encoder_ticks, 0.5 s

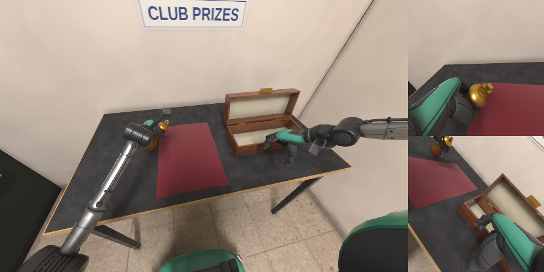R joints 12 118 -35 126 92 -14 9, 403 -365 106, 0 0 -100, 94 34 0, 78, tips 15 0 124, 24 93 126, 6 93 125, -10 40 66, -22 39 59. L joints 31 13 -30 102 -3 -73 71, 600 69 92, 31 -37 -88, -87 -49 -10, 0, tips 16 -40 122, 23 -57 123, 6 -53 124, -10 -42 57, -21 -40 52. Torso joints 243. Base. Camera 140 -17 518, 69 -16 -70, -19 -98 2
2185,3387,1648,3481,3090,1886,2150,78,15,0,124,24,93,126,6,93,125,-10,40,66,-22,39,59,2400,2192,1707,3211,2014,1217,2853,0,16,-40,122,23,-57,123,6,-53,124,-10,-42,57,-21,-40,52,243,0,0,2048

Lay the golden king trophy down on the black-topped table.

2186,3387,1646,3481,3092,1887,2149,78,15,0,125,23,94,126,6,93,125,-10,41,66,-21,39,59,2598,2153,1469,3094,2056,996,2858,0,15,-47,120,23,-58,124,6,-45,121,-11,-43,56,-21,-41,51,243,0,0,2048
